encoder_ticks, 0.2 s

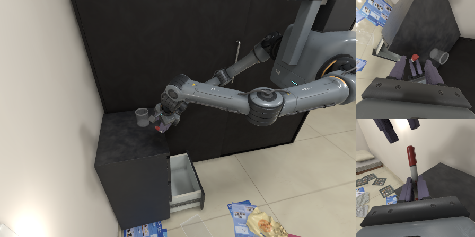R joints 39 25 -50 66 -20 11 -157, 687 -51 99, 61 75 -25, 79 -56 24, 16. L joints 82 13 -79 53 -63 -4 -23, 697 20 194, 31 -39 -87, 45 -74 49, 50. Torso joints 398. Base. Camera 687 723 733, -9 -80 -59, -99 12 0
2489,2333,1475,2796,1816,2173,265,16,2976,2193,1147,2648,1331,1999,1789,50,398,0,0,2048

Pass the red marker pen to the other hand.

2489,2334,1476,2797,1815,2174,265,0,2967,2175,1139,2618,1348,2004,1776,50,398,0,0,2048
